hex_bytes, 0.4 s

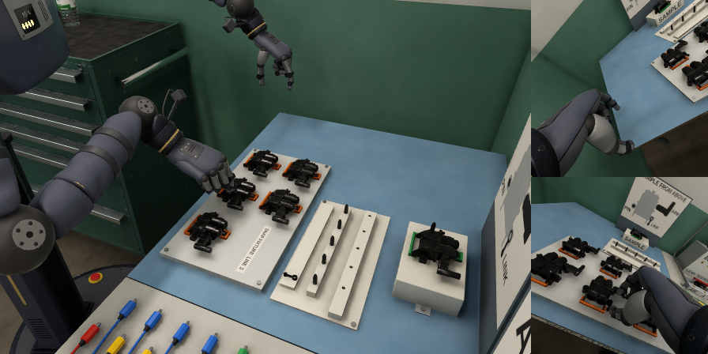R -106 509 673, 22 96 15, 89 -13 -43, 13, tips 15 27 125, 15 67 125, 6 43 72, -10 40 64, -21 39 58. L 21 430 1039, 1 100 0, -91 1 41, 45, tips 15 -6 124, 15 -87 125, 6 -44 74, -10 -40 66, -22 -39 60. Base. Camera 552, -1 59 81, 100 2 0

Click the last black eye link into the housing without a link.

551C2E75379B7FB7D3DC880080080080080080080280E81D8017FE80E800800800800800800800800800893800800800800800800800800800800800800800800800800800800
